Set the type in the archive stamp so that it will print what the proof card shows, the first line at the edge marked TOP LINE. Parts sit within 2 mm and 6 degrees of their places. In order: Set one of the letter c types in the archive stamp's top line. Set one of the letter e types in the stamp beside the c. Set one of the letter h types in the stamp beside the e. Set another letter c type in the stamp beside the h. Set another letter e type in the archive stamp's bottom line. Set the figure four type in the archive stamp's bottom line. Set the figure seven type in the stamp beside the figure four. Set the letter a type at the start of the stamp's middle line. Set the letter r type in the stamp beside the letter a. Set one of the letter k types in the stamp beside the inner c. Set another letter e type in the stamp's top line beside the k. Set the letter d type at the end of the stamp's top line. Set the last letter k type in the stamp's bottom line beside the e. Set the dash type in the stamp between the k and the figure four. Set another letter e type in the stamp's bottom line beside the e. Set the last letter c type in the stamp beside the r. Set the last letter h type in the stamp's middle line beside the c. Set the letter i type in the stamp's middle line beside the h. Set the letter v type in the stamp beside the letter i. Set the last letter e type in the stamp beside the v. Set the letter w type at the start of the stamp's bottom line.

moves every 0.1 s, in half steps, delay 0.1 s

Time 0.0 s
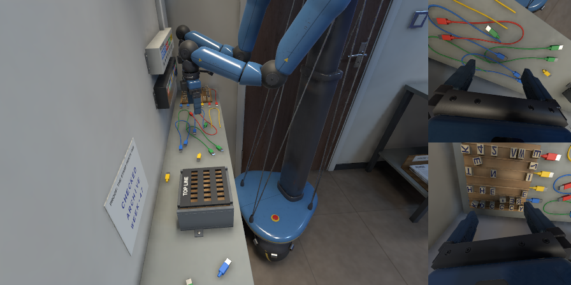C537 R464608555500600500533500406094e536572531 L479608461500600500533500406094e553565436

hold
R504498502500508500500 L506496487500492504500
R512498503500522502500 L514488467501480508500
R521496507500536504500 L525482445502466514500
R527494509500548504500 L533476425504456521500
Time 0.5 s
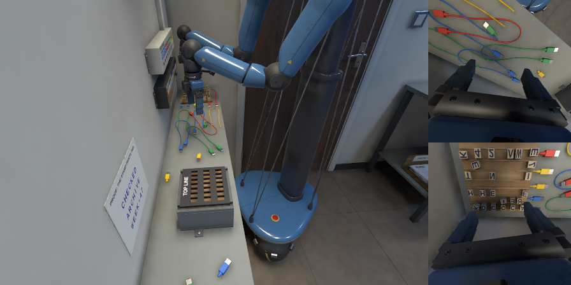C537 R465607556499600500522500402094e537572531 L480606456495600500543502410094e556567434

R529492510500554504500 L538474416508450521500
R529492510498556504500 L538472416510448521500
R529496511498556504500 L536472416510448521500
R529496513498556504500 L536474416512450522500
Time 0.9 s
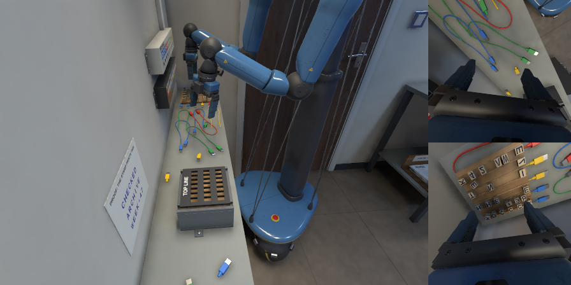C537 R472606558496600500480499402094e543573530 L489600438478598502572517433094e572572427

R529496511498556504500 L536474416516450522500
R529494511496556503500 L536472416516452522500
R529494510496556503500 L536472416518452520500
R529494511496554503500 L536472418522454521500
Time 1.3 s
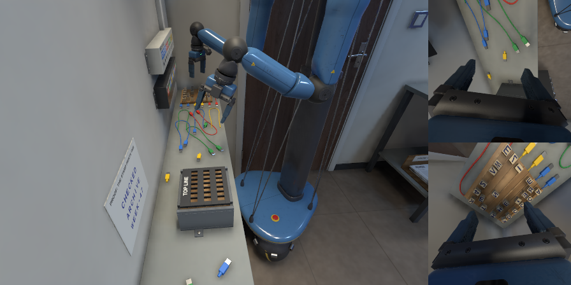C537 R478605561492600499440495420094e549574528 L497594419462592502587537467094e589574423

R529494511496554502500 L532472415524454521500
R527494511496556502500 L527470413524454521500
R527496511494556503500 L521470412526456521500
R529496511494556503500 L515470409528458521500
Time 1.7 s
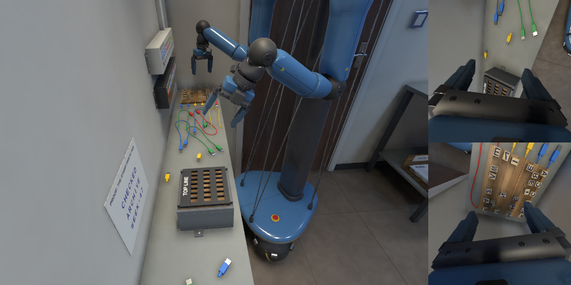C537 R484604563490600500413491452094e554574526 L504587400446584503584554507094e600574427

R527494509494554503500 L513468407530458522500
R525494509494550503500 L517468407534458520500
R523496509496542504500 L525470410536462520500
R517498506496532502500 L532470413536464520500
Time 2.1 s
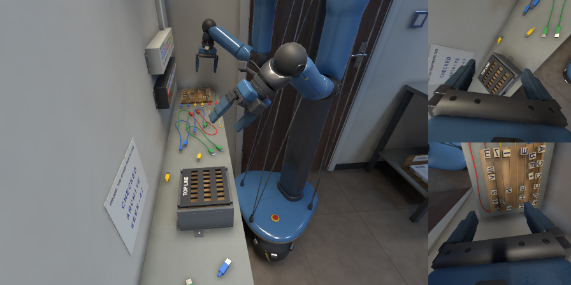C537 R490603565487599499401487491094e558574524 L507580379432573503566559546094e597574429

R510498503498518500500 L542472418536464520500
R504498502500508500500 L549472423538464521500
L553472426542468519500
R500500500 L555472426542470519500
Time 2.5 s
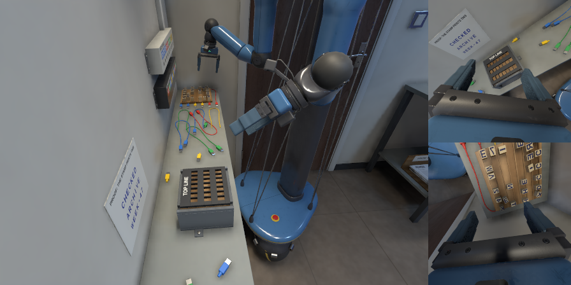C537 R492602566486599499401486503094e559574522 L517574361420560503540549577094e592574426

R500500498500498500500 L553474428542472519500
L549474429540476519500
L540476438534480516500
L528482455527486511500
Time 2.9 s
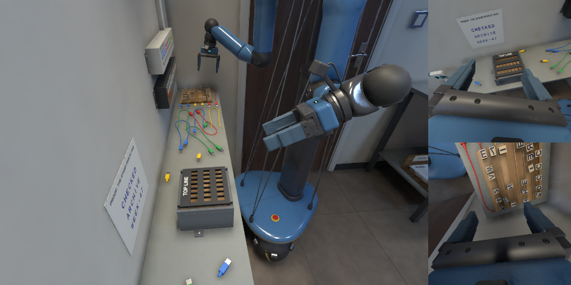C537 R492602566486599499401486503094e560574522 L529567345412546504517525595094e590574416

L515490474515492506500
L505496491506496503500
hold
L500500502
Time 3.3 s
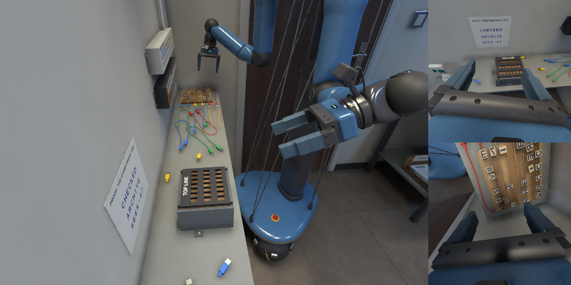C537 R492602566486599499401486503094e560574522 L532566340409542504511516598094e590574411

hold
B502504501
B506514504
B512527507
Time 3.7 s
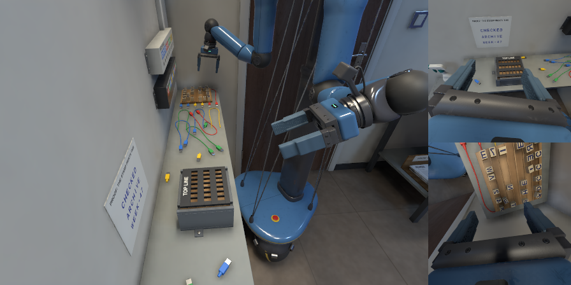C537 R492602565486599499401486502094e559574522 L532565340409542503511516598094e590574411

B517539510
B521547513
B523553514
B524554514
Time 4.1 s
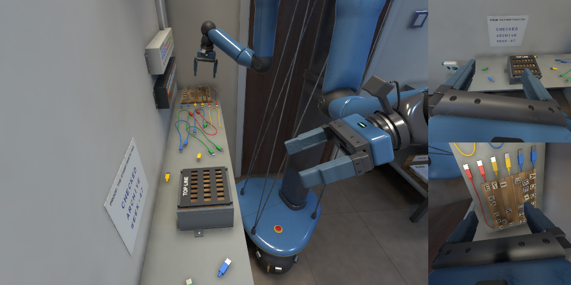C537 R487602542486599499401486499094e557574504 L535565318409542500507516598094e591574394

B522551514
B519544513
B515535510
R500502508 B511524507
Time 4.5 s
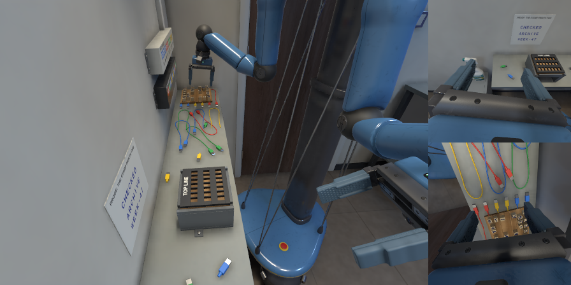C537 R483602512486599499401486495094e554574477 L541566290409542497503515599094e593574369

B505512503
hold
hold
hold
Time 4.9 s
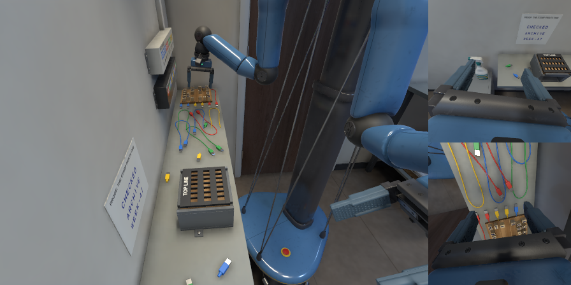C537 R483602507486599499401486494094e554574469 L542566285409542496503516599094e594574361

hold
hold
hold
hold
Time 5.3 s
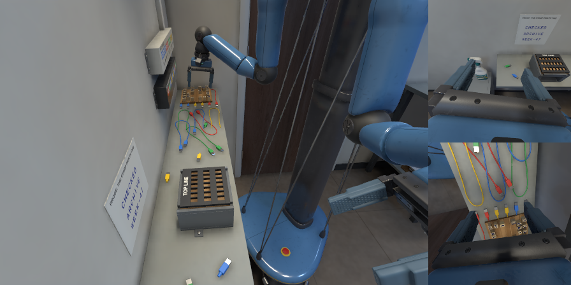C537 R483602508486599498401486494094e554574470 L542566286409542496503516599094e594574362

hold
hold
R499498526500500502500
R498492549499500504500
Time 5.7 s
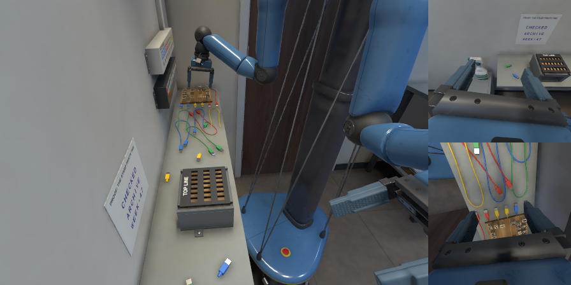C537 R483602508486599498401486494094e554574469 L542566286409542496503516599094e594574361

R498488569500500508500
R497488585500500508500
R497486593500500508500
R497486593502500509500
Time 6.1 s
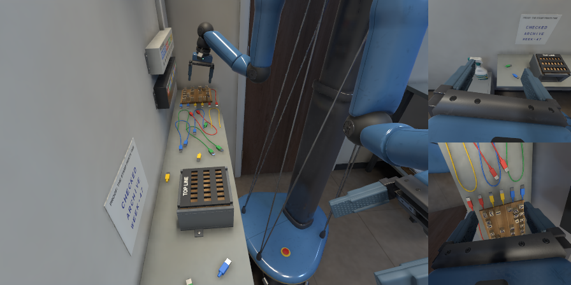C537 R482600524480598498402480494094e547574474 L542566286409542496503516599094e594574362

R498488589502500509500
R497488581500500508500
R497488565501500506500
R499492545501500504500
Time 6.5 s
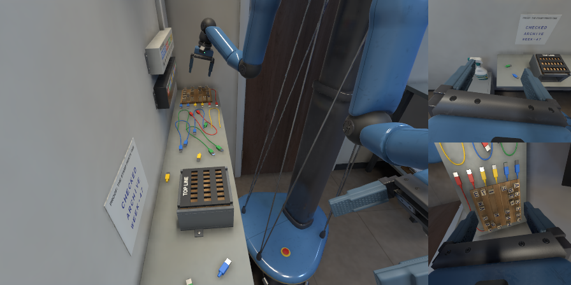C537 R481597543474597498404474494094e540573484 L542566286409542496503516599094e594574362

R499496522
hold
hold
hold
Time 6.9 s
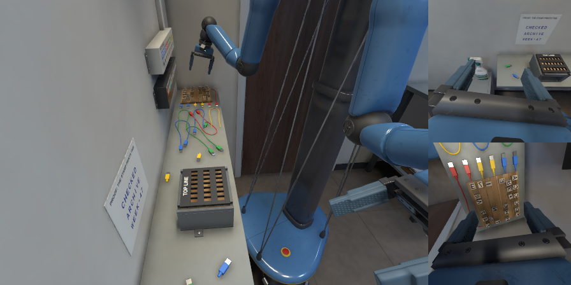C537 R481596548473596498404473494094e538572489 L542566286409542496503516599094e594574362

hold
R490508500504482499460
R480518500509464498460
R470526498511448494460
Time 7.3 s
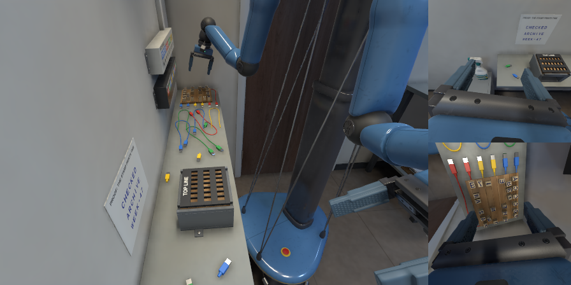C537 R480598548473596498405473484094e538572489 L542566286409542496503516599094e594574362

R464532497514434493460
R462534496513428495460
R462534496513428495460
R462534496513428495464
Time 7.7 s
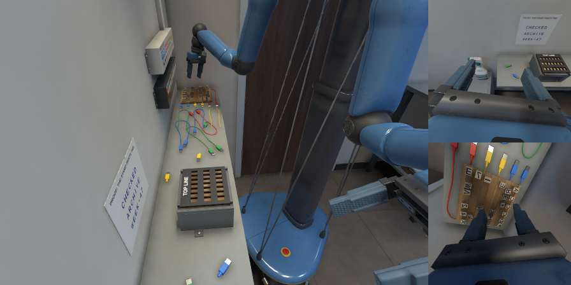C537 R472605547480598495424481438054e534571491 L542566286409542496503516599094e594574362

R462534496509428494500
R462534496509428496500
R462534496507428497500
R464534497507428497500
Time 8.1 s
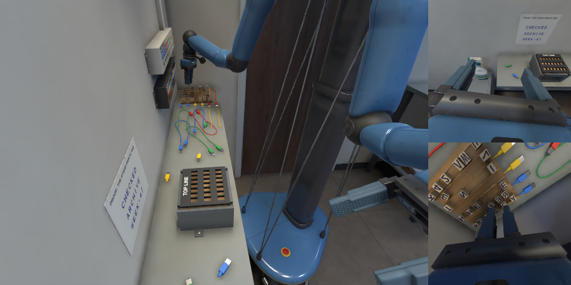C537 R463613546487599494468490406018e528569494 L542566286409542496503516599094e594574362

R466536497505434497500
R470538496502460498500
R476538497
R488532498
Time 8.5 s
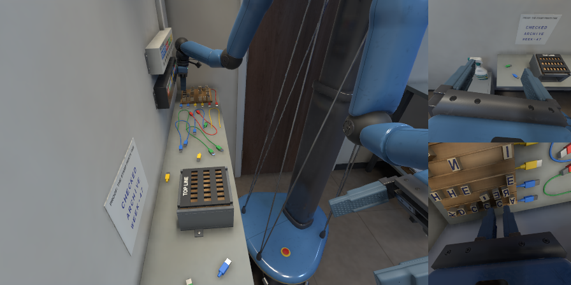C537 R456622545492599492506492400018e521566497 L542566286409542496503516599094e594574362

R494522499
R498512500
hold
hold
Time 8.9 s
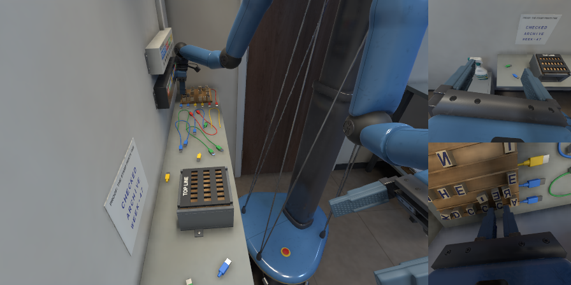C537 R455626545491599492506493400018e520566497 L542566286409542496503516599094e594574362

R500512498
R500522498
R500522498
R500516498500498500492
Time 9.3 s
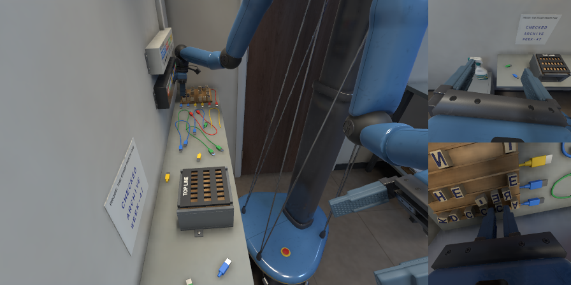C537 R455629545491599492506493400018e520566497 L542566286409542496503516599094e594574362

R502510498
R502506500
hold
hold
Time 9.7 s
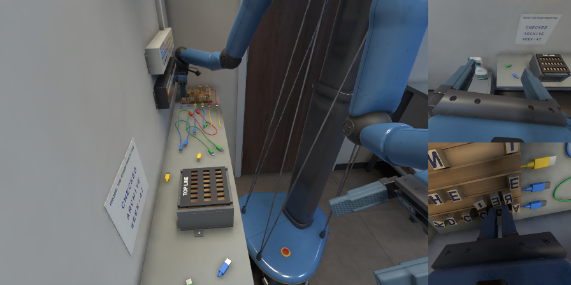C537 R455631545492599492507493400013e520566497 L542566286409542496503516599094e594574362

hold
R500500500500500500496
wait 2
R500488500
R500474502
R499460504
R505452503
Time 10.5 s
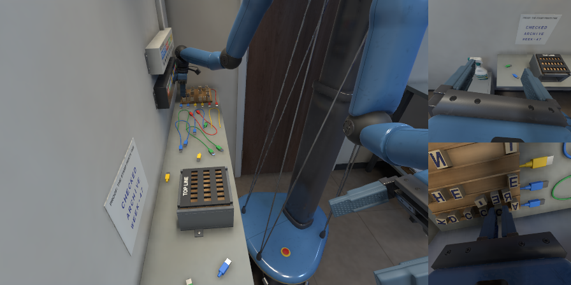C537 R455629545491599492507493400013e520566497 L542566286409542496503516599094e594574362

R534456495
R566464485
R581478464
R576488440
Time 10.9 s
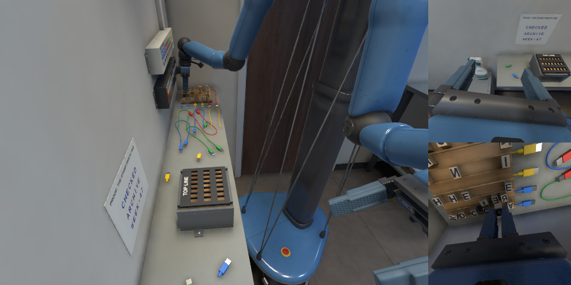C537 R462619544491599492506493400013e526568494 L542566286409542496503516599094e594574362

R548490416500500498500
R521488398
R508490391
R504490391500500500500
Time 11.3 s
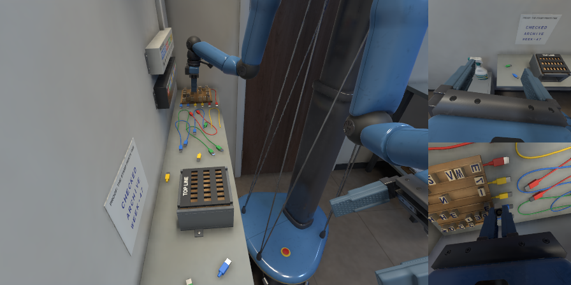C537 R473616526492599493506494400013e539573481 L542566286409542496503516599094e594574362

R506488391
R506488393
R506488393500500500500
R506488391
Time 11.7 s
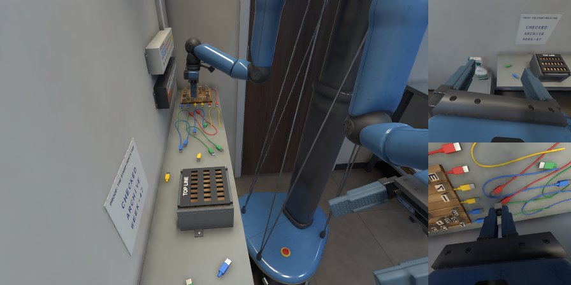C537 R474613503492599494506494400013e549574472 L542566286409542496503516599094e594574362

R504490391
R504492391
R504494391
R504494391500502500500
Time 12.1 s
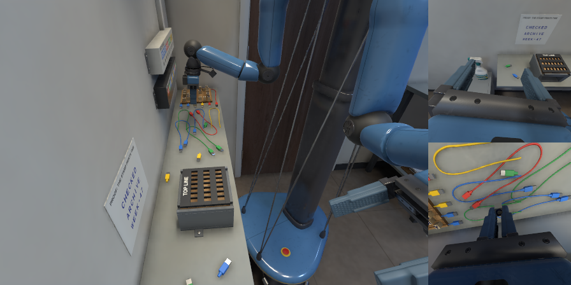C537 R476611479492600495506495400013e557574471 L542566286409542496503516599094e594574362

R504496391
R506500391
R505500389
R505500389
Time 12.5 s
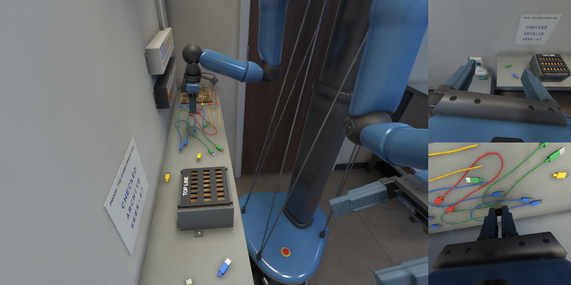C537 R477610455492600496505496400013e557574474 L542566286409542496503516599094e594574362

R502498390500500500500
R502498390
R501496388
R496492389500500500500
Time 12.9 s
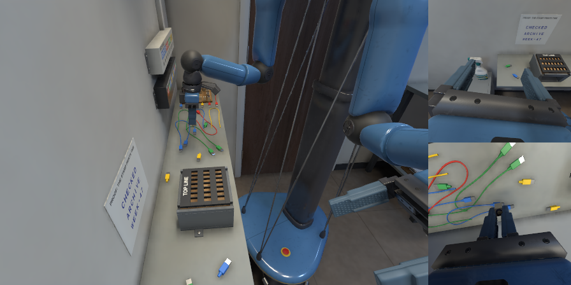C537 R478610431492600497505497400013e549574472 L542566286409542496503516599094e594574362

R494486391
R496480391
R498474391
R502468394500500500500
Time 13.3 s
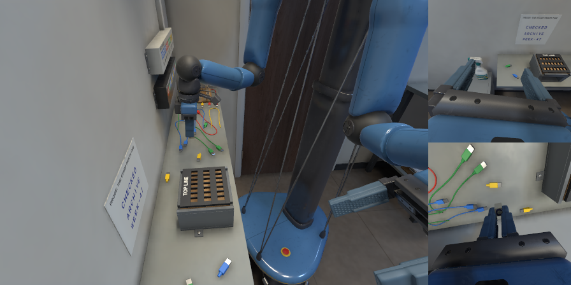C537 R477607407492600497505498400013e538573461 L542566286409542496503516599094e594574362

R505468397
R509474396500500500500
R512484394
R514492395500500500500
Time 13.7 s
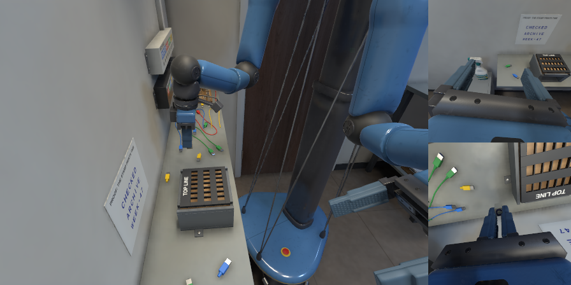C537 R478601383491600498505499400013e529568445 L542566286409542496503516599094e594574362

R514498401
R514502411
R510506433
R507508455
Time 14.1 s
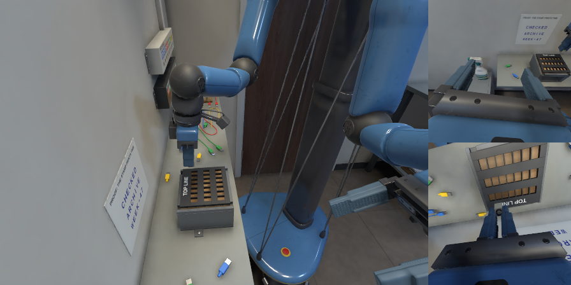C537 R482600361492600499505499400013e525560430 L542566286409542496503516599094e594574362

R503504476
hold
hold
hold
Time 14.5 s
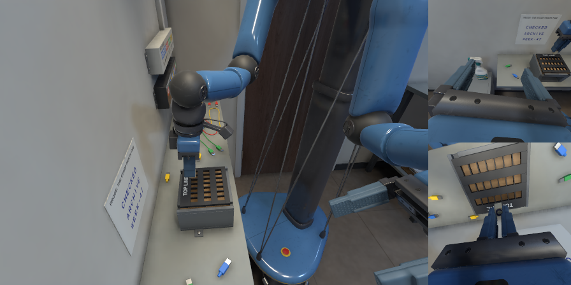C537 R482601355491600498505499400013e524557425 L542566286409542496503516599094e594574362

R500520502
R502536502
R502536502
R500528500
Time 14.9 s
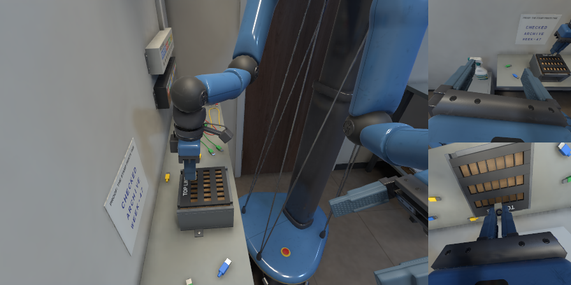C537 R483605355492600498505499400013e525558426 L542566286409542496503516599094e594574362

R500522500
R500514500
R502512502
R502510500
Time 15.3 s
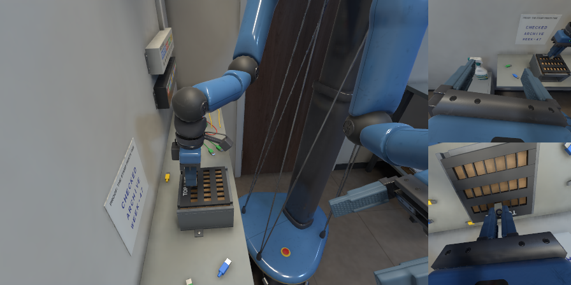C537 R482610355492600498505499400013e525558426 L542566286409542496503516599094e594574362

R500506500
hold
hold
hold
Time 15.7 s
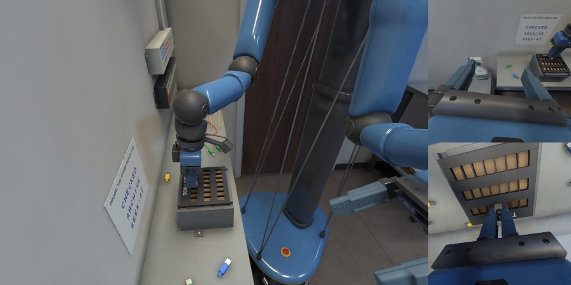C537 R483612355492600498505499400013e525558427 L542566286409542496503516599094e594574362

R500504500
R500506500500500500510
R502504500500500500509
hold
hold
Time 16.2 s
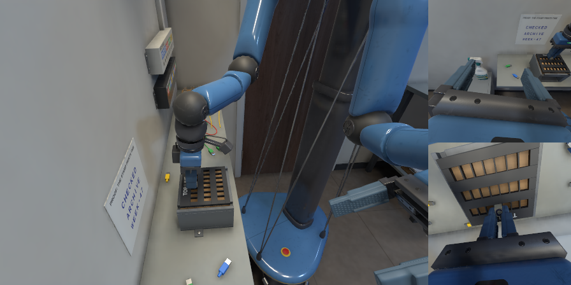C537 R483612355491600498505499400013e525558426 L542566286409542496503516599094e594574362

hold
hold
R500496502
R500478502
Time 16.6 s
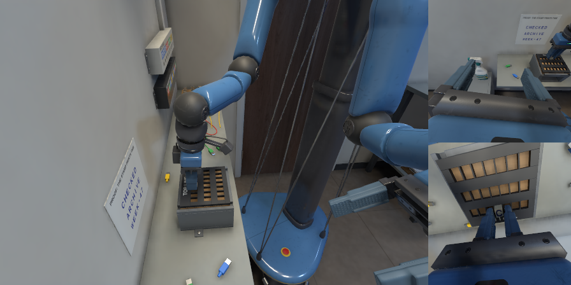C537 R483613355492600498505499400022e525558427 L542566286409542496503516599094e594574362

R500464510500502500500
R502468539500510500500
R505482575498520500500
R506492597496536497500
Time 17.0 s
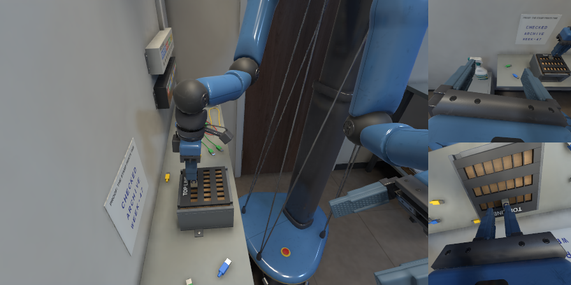C537 R483607361491600498499498400022e526560429 L542566286409542496503516599094e594574362

R506498608496550497500
R506504608498554498500
R507508606498556498500
R507510606496556497500
